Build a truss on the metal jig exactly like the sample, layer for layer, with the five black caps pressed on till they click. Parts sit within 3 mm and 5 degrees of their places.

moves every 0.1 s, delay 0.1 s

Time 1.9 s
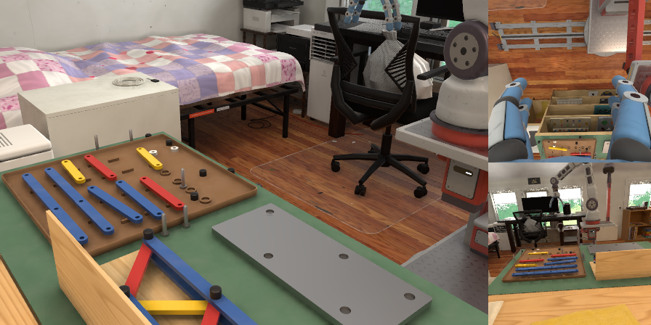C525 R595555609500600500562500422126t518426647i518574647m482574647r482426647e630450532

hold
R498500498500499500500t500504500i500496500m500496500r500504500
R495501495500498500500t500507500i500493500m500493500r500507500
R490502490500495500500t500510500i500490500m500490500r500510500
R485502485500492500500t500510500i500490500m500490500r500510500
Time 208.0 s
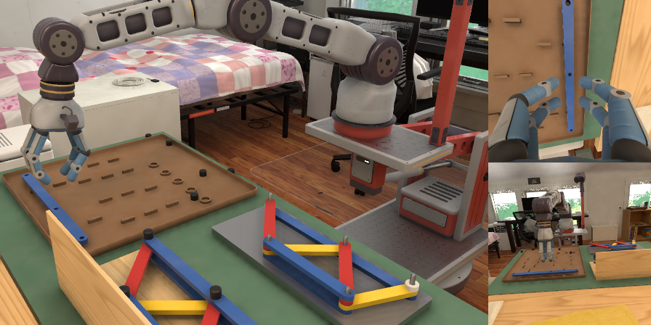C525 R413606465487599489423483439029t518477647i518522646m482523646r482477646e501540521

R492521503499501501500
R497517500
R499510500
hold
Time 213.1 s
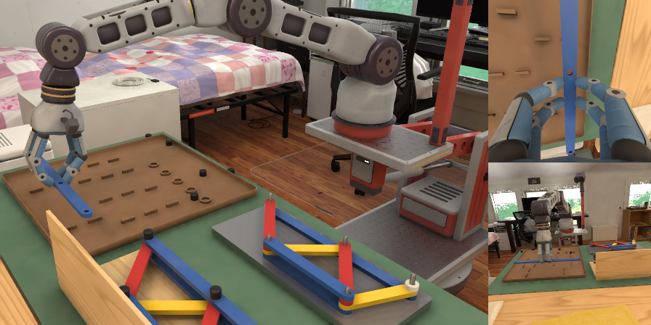C525 R417604465486598488423481439015t519485646i518516646m482516646r482485646e507528522

R551487486
R553491486
R553496486501499499500
R554498486
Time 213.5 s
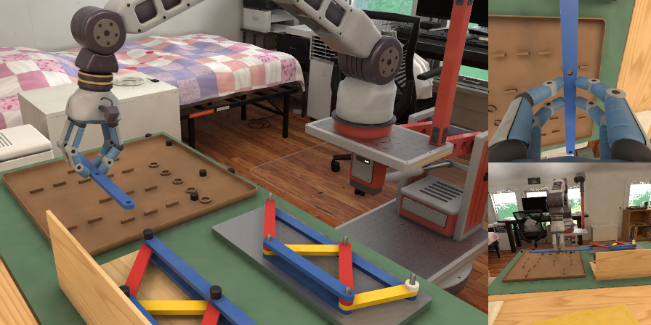C525 R436599459486598489423482439015t519485646i518516646m482516646r482485646e517513521

R554499486
R554499486500500498500
R553500486
R553499486
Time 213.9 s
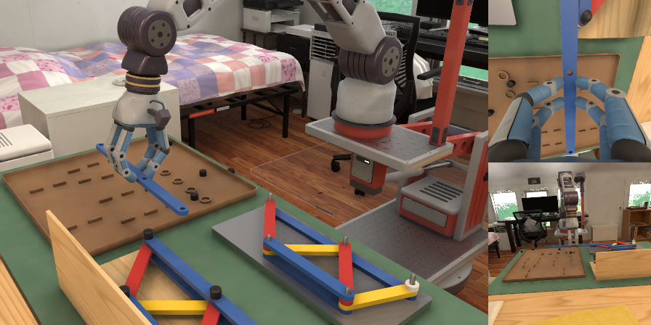C525 R459599453487599489423483438015t519485646i518516646m482516646r482485646e530502520

R554499486501500499500
R554500486
R553500486
R553499486500499499500
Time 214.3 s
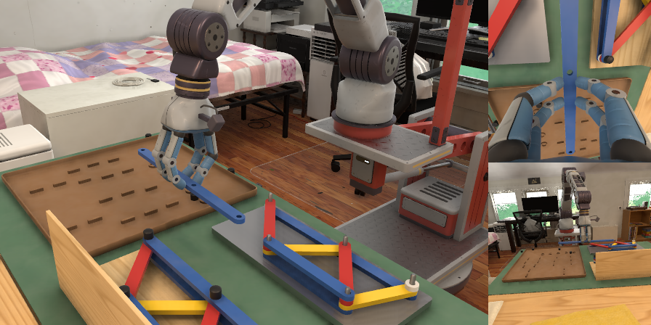C525 R481599447488599490423485438015t519485646i518516646m482516646r482485646e542494519

R553500486
R554500486501499499500
R554500486501500499500
R554501486
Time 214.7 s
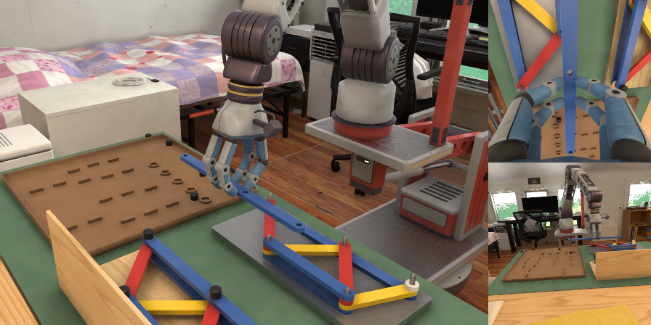C525 R504599441489599490424485437015t519485646i518516646m482516646r482485646e553490517

R553502486500500499500
R552503486
R550506487
R543509489501499499500
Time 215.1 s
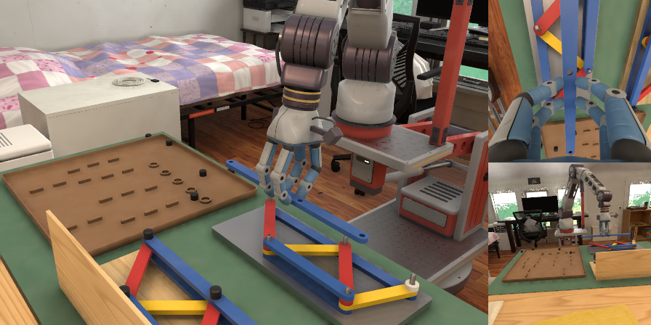C525 R529600435489599491423486437015t519485646i518516646m482516646r482485646e565488514

R535512491
R524515494500500499500
R514516496
R505513498500500499500
